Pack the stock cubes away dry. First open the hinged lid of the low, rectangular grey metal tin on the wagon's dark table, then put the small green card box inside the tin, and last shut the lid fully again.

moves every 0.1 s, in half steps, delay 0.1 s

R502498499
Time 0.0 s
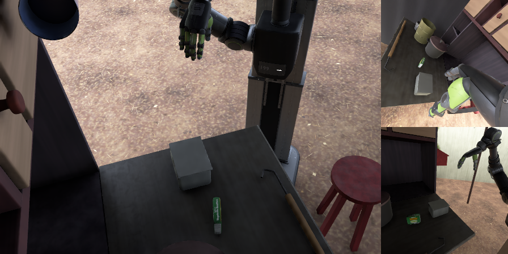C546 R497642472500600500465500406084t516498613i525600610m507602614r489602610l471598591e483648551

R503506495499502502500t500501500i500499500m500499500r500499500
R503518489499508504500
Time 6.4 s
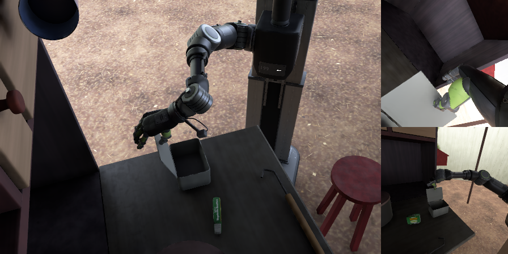C546 R454693424468594513408473471054t516515613i525585613m506585614r489586611l472584597e499660506

R519476486491502496500
R532458474481504493500
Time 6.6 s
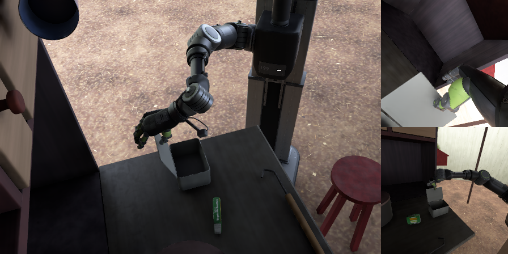C546 R455692423469594511408473471054t516515613i525585613m506585614r489586611l472584597e500660505

R546448464474504489500i500499500r500499500
R558456455470506488500
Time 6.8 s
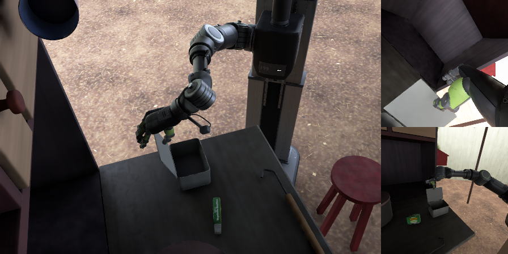C546 R458688420472596505407474475054t516515613i525585613m506585614r489586611l472584597e502659504

R565476450467506486500
R570506445465506487500
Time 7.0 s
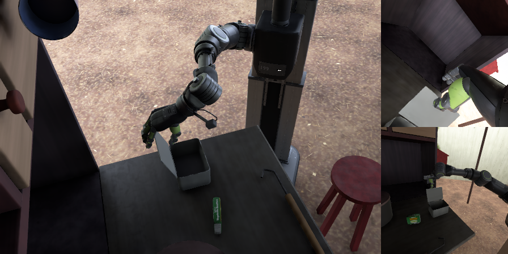C546 R465684415477597495405476480054t516515613i525584613m506585614r489585611l472584597e506659502

R570528441465506487500m500499500l500501500
R574540439465506485500t501504500i500502500
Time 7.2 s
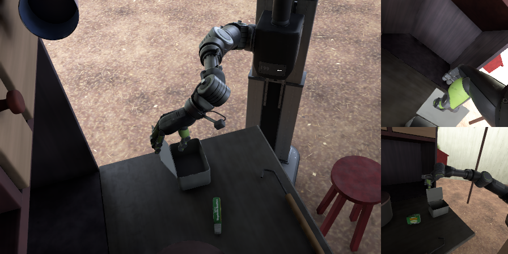C546 R472685409481597483404479484054t516515613i525584613m506585614r489585611l472584597e509660500

R572544440465506485500t501509499i500499500m500498500e521528479
R571548442465506487500t500501500i500502500m500499500e521534479
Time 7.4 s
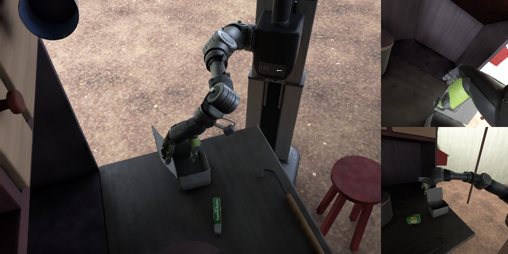C546 R479690402486595471402483489052t516517613i525585613m506585614r489585611l472585597e512662498

R568556445465506487500t500498500i500499500
R564564448465506485500
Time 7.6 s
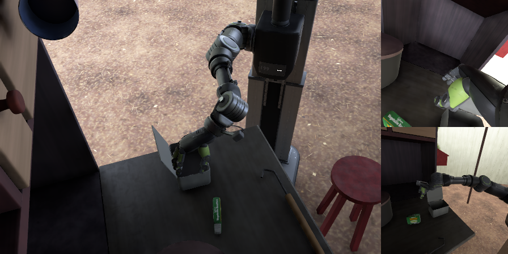C546 R486695396490591460401486493049t516520613i525585613m506584614r489585611l472585596e514665496

R556570455467506485500
R553576458467506486500
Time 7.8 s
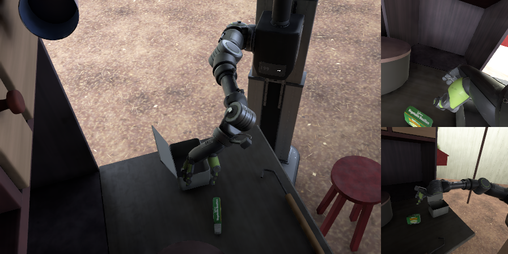C546 R493702390494586450400491497051t516517613i525584613m506584614r489585611l472585596e516669494

R548570464470506488500t500499500
R538554473476504490500
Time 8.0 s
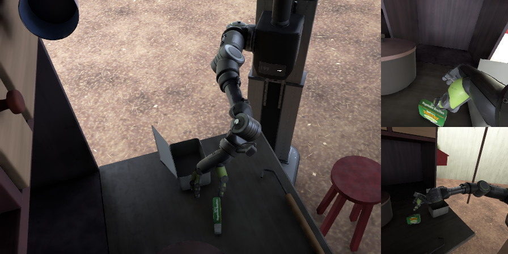C546 R498710386497580441400496500051t516517613i525584613m506584614r489585611l472585596e518673492

R524534483484502494500
R510514493
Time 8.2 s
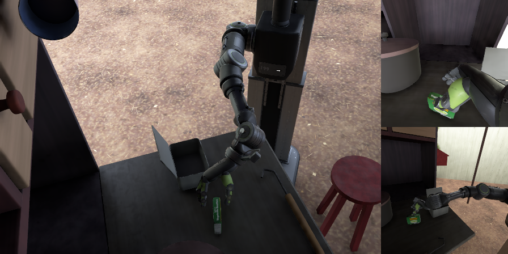C546 R501715383499576435400499501052t516516613i525584613m506584614r489585611l472585596e521676491

hold
hold
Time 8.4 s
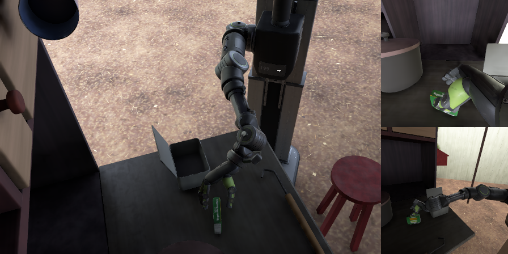C546 R502716382499574433400500501052t516516613i525584613m506584614r489585611l472585596e522678491

hold
hold
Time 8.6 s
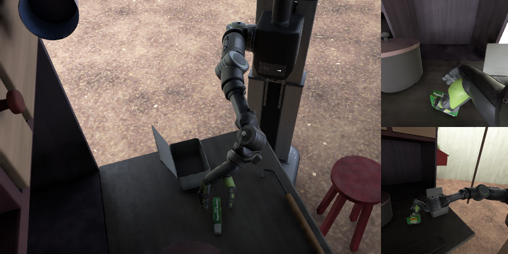C546 R502716382499574433400500501052t516516613i525584613m506584614r489585611l472585596e522678491

R502506501500502500500t500501500i500499500m500499500r500498500l500498501
R502516501t500504500m500496500r500496500l500496501
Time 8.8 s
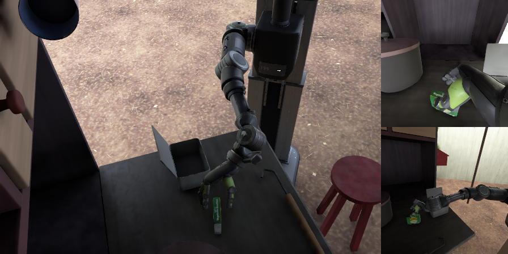C546 R502716382499575433400500501052t516516613i525584613m506584614r489585611l472585596e522678491

R503532503r500496500
R503540503t500504500i500497500m500495500r500495500l500497501
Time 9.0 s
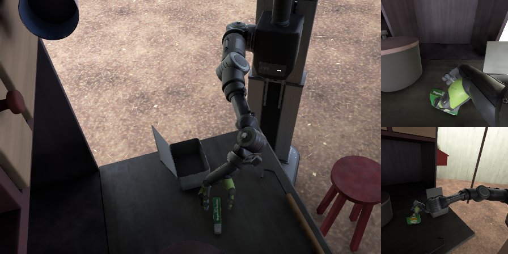C546 R502718382499575433400500502048t516518613i525583613m506582614r489583611l472582597e523679490

R503544503t500504500i500494501m500496500r500495500
R502538501498500501500i500497500m500496500r500495500
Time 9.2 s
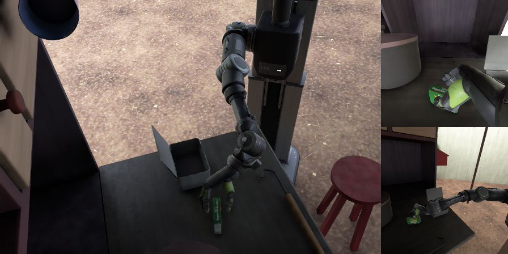C546 R502723382499575433400500502044t516520613i525582613m506579614r489580611l472581598e522681490

R502528501t500503500i500507499l500496501
R501516502i500503500m500499500
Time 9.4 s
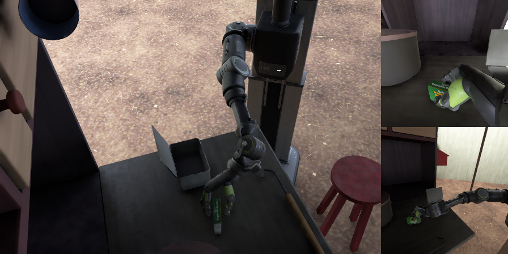C546 R502727382498574433400500502040t516522613i525579614m506577614r489577611l472580598e523683490

R501506502t500506499i500499501m500499500
Rt500502500i500499500
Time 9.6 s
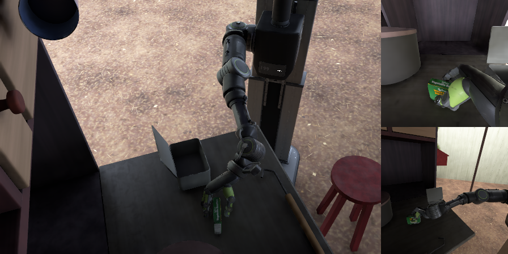C546 R502728382498574433400500502041t516523613i525584613m506576614r489576611l472578598e523684490

Ri500496500
Rt500501501i500493500m500497500r500497500l500497500
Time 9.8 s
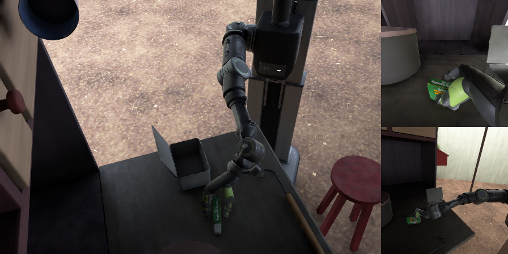C546 R502729382498574433400500502036t516526613i525580614m506576614r489576611l472577599e523684490

Rt500507501i500489500m500492500r500492500l500492501
Rt500511500i500488499m500489500r500489500l500490501
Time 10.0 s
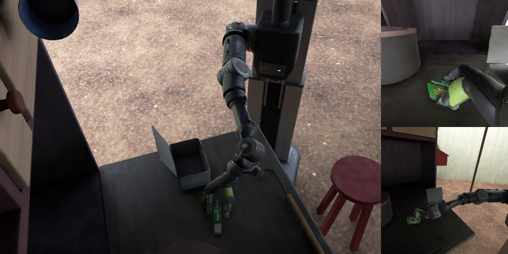C546 R502729382498574433400500502032t516526613i525574614m506574614r489575611l472575599e523684490

Rt500504499i500497500m500498500r500493500l500494501
Rt500501500m500499500r500498500l500501500
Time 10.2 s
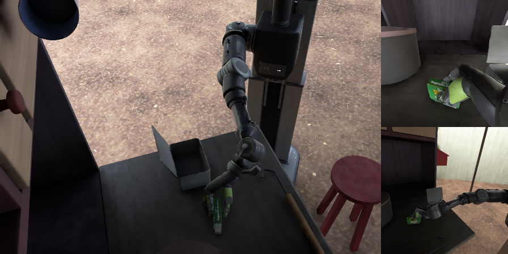C546 R502729382498574433400500502021t516531614i525568613m506568615r489568612l472569600e523684490

Rt501507498i500499500m500499499r500498500l500497500
Rt501513496i500495499m500496499r500497499
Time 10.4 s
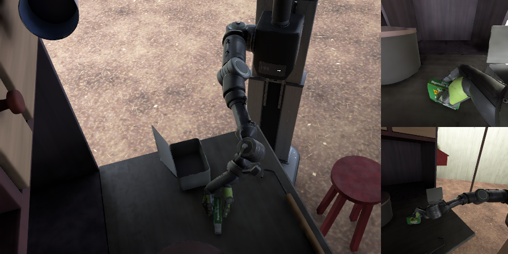C546 R502729382498574433400500502023t516530614i525569614m506569615r489567612l472569600e523684490

Rt502516495i500493499m500496499r500496499
Rt501515495m500496499r500496499
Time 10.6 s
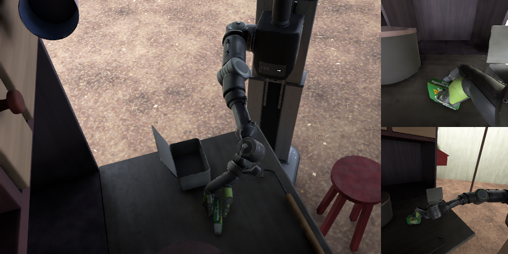C546 R502729382498574433400500502020t517532613i525568614m506568614r489567612l472566600e523684490

Ri499493499r500497499
hold
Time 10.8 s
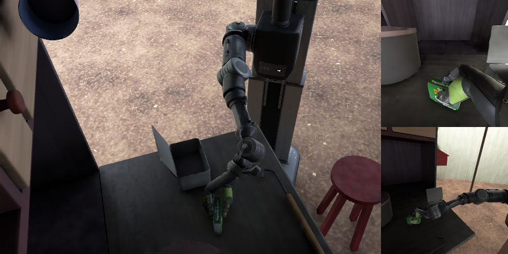C546 R502729382498574433400500502020t517532613i525568614m506568614r489566611l472566600e523684490

hold
R501488504r500498500
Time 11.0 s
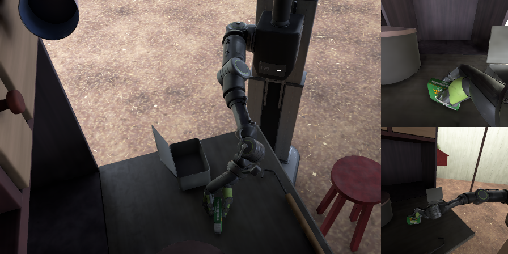C546 R502729382498574433400500502020t516532613i524568613m506567614r489566611l472566600e523684490

R500474508
R494452516500498500500e456458514
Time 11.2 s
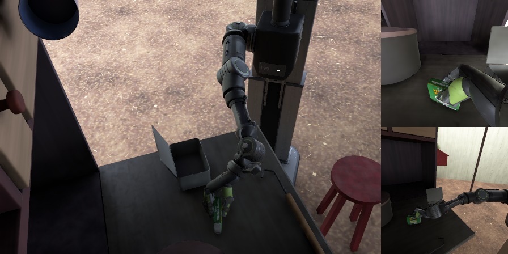C546 R502727382498574433400500502020t516532613i524568613m506567614r489566611l472565600e523684490

R490436530500494500500
R483422544500490500500r500496499
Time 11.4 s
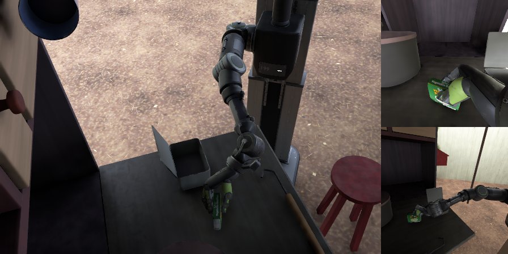C546 R501723384499574433400500501020t516532613i524568613m506567614r489566612l472565600e519680491

R478422560500488500500
R475428572500488500500
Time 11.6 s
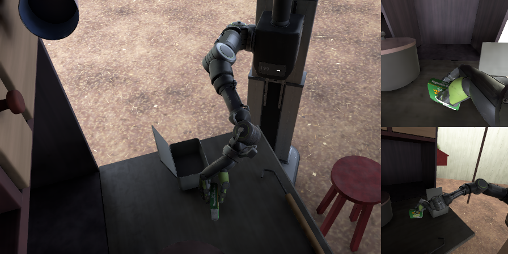C546 R500715389501574433400499497020t516532613i524568613m506567614r489566612l472565600e511672495

R471440581500488500500
R466454586502486499500e419458587
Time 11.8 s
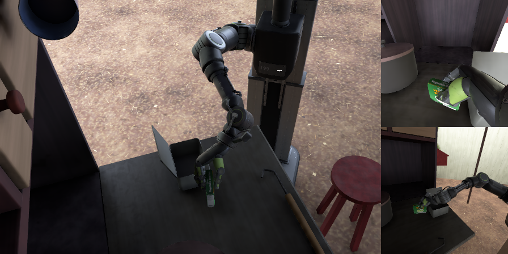C546 R497708396504574433400499493020t516532613i524568613m506567614r489566611l472565600e503664501

R464466593502486499500e421474595
R465476595502486499500e428486599
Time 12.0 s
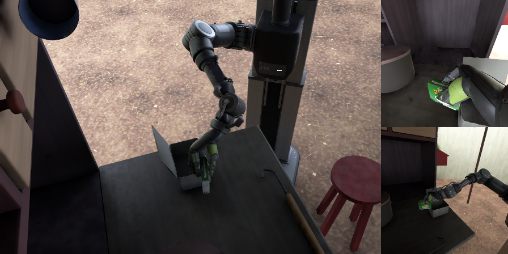C546 R493704405507574433401499488020t516532613i524568613m506567614r489566611l472565600e495659510

R465486595502486499500
R467498590500488500500
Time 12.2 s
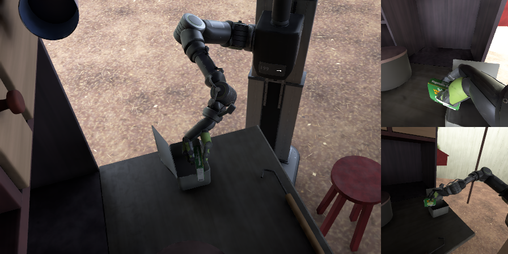C546 R489702415510574434401499484020t516532613i524568613m506567614r489566611l472565600e487657520

R472508583500490500500
R480512562502492499500
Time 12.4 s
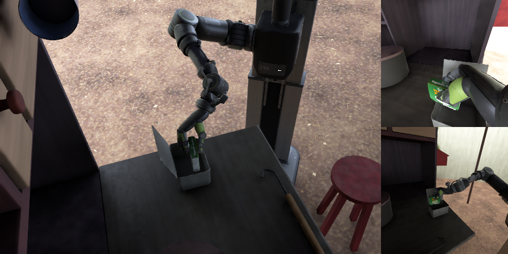C546 R485702424513574434402499480020t516532613i524568613m506567614r489566611l472565600e481657530

R488510539502494499500
R497506518
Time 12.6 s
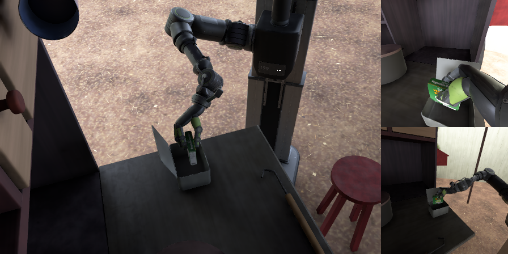C546 R483703430515574434403500477020t516532613i524568613m506567614r489566611l472565600e477660538

R500500506500498500500
R501498502
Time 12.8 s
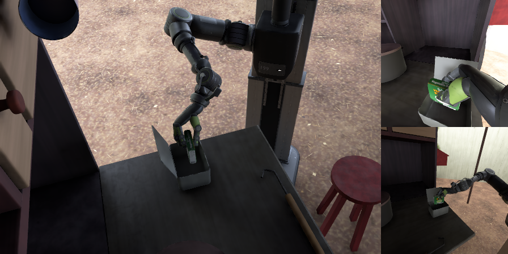C546 R483704431516574435403500476020t516532613i524568613m506567614r489566611l472565600e476661541

hold
R502498501
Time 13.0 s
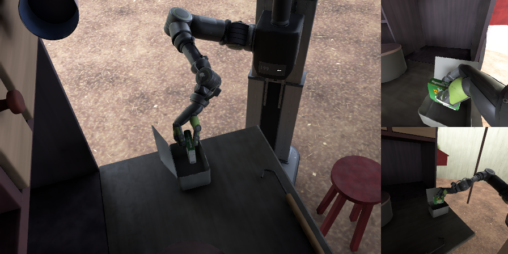C546 R483704431516574435403500476020t516532613i524568613m506567614r489566611l472565600e476661541

R502498501504500501500
R504498501509500502500
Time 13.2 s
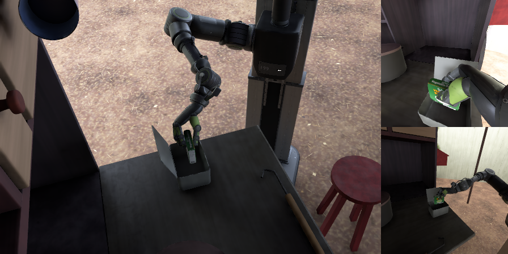C546 R483704431516574435403500476020t516532613i524568613m506567614r489566611l472565600e476661541

R504498499514500504500
R503498497523500506500
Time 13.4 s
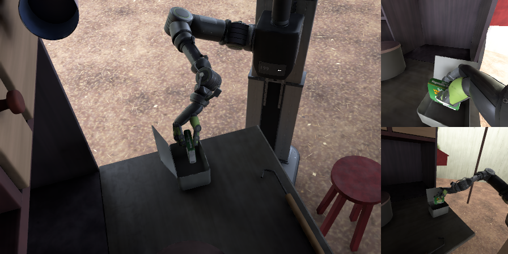C546 R483704431515577438403500476020t516532613i524568613m506567614r489566611l472565600e477660540

R503504497529500506500
R505514496527500507500
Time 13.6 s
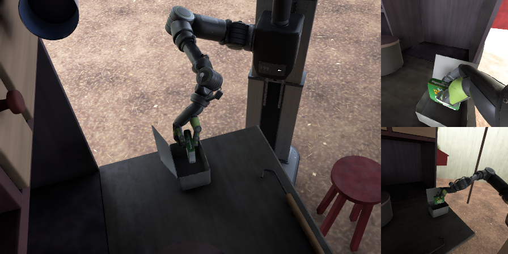C546 R483704431514582445403500476020t516532613i524568613m506567614r489566611l472565600e478659538

R504534499520500505500
R502554499513500502500
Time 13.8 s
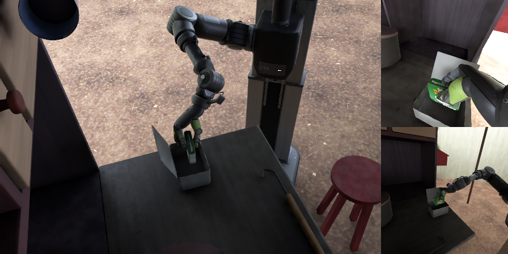C546 R483707431512587452403500476020t516532613i524568613m506567614r489566611l472565600e480657535

R501568502e496520480
R502570501e493524483
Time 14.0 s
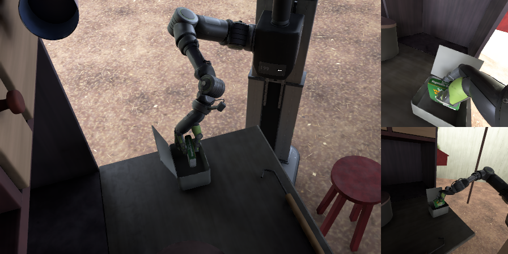C546 R483713431511589456403500476020t516532613i524568613m506567614r489566611l472565600e481657532

R502564501
R504548501
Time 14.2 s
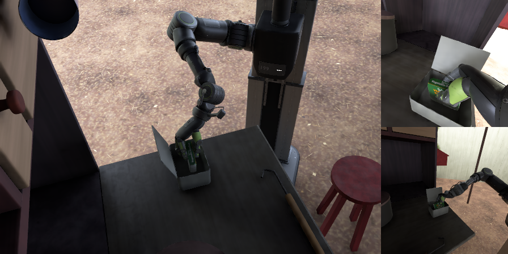C546 R483721431511589456403501476020t516532613i524568613m506567614r489566611l472565600e480659530

R504530501
R503518503
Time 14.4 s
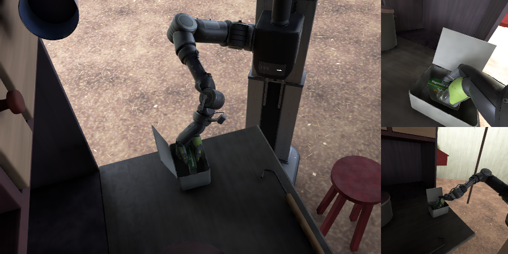C546 R483725430511589456403500476020t516532613i524568613m506567614r489566611l472565600e480661529

R501510504t500507498i500497500m500498500r500499500
Rt500499500i500501500m500500501r500499500
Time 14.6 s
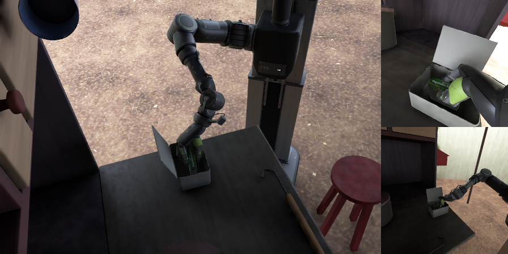C546 R483726431511589456403500476020t516532613i524568613m506567614r489566612l472565600e480661528

Rm500501500r500501500l500501500
Rt500499500i500502500m500502499r500502500l500502500
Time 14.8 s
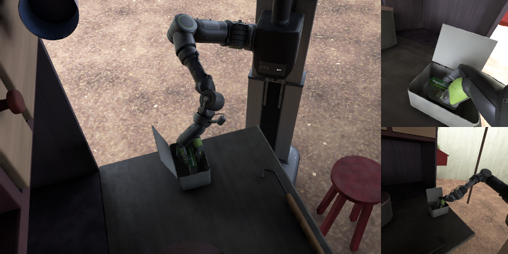C546 R483727431511589456403500476022t516530614i524568613m506568615r489566612l472565600e480662528

Rt500499499i500503500m500503499r500503500l500503500
Rt500498500i500505501m500504500r500503500l500504500
